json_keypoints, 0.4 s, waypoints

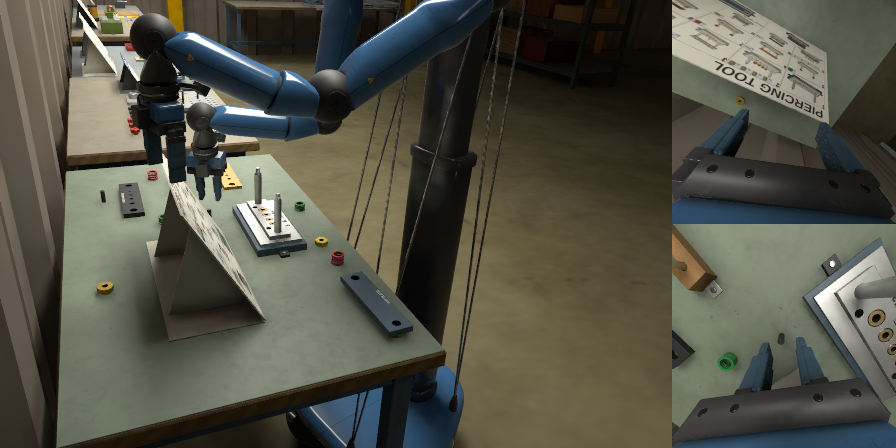R 389 -359 81, -9 -9 -99, -74 67 1, 34. L 639 -3 326, 0 0 -100, 0 100 0, 94. Base. Camera 986 918 691, -57 -69 -44, -79 61 5
{"right": {"points": [400.2, -347.8, 200.3, 408.9, -376.8, 81.1, 368.8, -340.7, 81.6]}, "left": {"points": [638.8, -3.5, 445.7, 638.8, 53.5, 325.7, 638.8, -60.5, 325.7]}, "base": [0.0, 0.0, 0.000]}

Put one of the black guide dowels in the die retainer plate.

{"right": {"points": [402.7, -349.8, 197.2, 410.9, -380.2, 78.3, 371.4, -343.5, 78.4]}, "left": {"points": [638.8, -3.4, 445.7, 638.9, 53.5, 325.7, 638.9, -60.5, 325.7]}, "base": [0.0, 0.1, 0.001]}
